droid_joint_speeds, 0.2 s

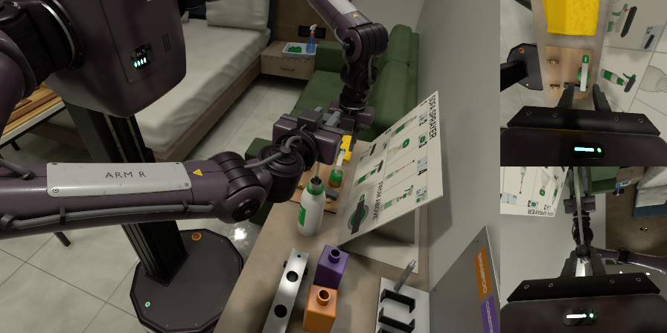R joints 89 48 -115 105 14 28 -101, 499 44 1206, 9 99 -10, -100 9 0, 25. L joints 92 43 -111 87 -70 2 46, 521 250 994, 0 0 -100, 100 5 0, 34. Torso joints 874. Base. Camera 590 -450 1522, -35 65 -67, 90 44 -4

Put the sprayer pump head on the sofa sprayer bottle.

[-0.24, -0.10, -0.06, -0.17, 0.12, 0.05, -0.17, 0.81, -0.23, -0.15, -0.03, -0.16, 0.19, -0.10, 0.00, 0.69, 0.000, 0.000, 0.000, 0.00]
